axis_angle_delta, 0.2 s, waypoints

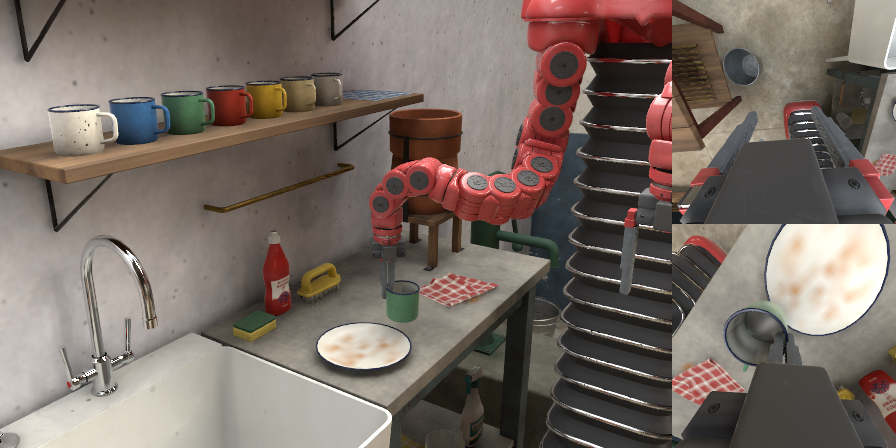R 374 -450 109, -1 0 -100, 64 -77 -1, 3. L 655 169 373, 0 0 -100, 0 -100 0, 80. Camera 1536 290 735, -75 -58 -31, -60 80 -2

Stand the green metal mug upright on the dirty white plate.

right position: 6.5 -1.2 0.2; rotation: -0.21 -0.97 -0.09 0.6; gripper: 0.1
left position: 0.0 0.0 0.0
